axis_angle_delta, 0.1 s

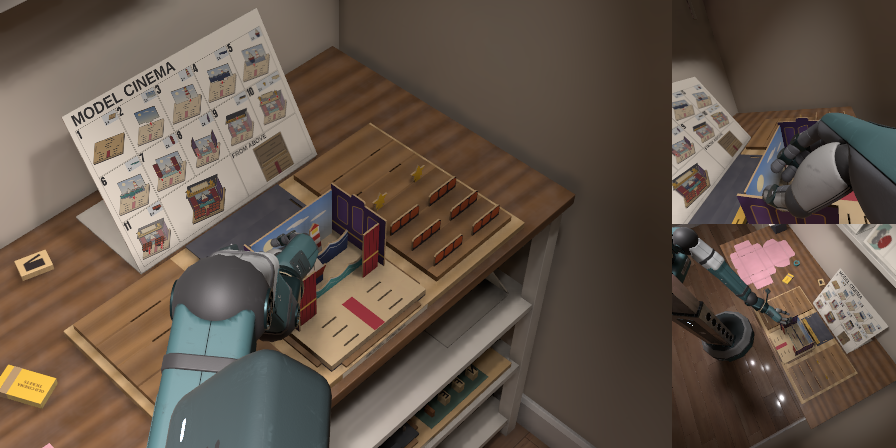R -129 -723 174, 33 -71 -62, -88 -46 5, 15, tips 15 31 124, 21 61 126, 4 62 125. Base. Camera -25 356 1380, -13 -67 -73, -98 19 0

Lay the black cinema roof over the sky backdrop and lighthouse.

position: 0.0 0.0 1.0; rotation: 0.88 0.26 -0.40 0.1; thumb: 0.0 0.0 0.0; index: 0.0 0.0 0.0; middle: 0.0 0.0 0.0
base: 0.0 0.0 0.0
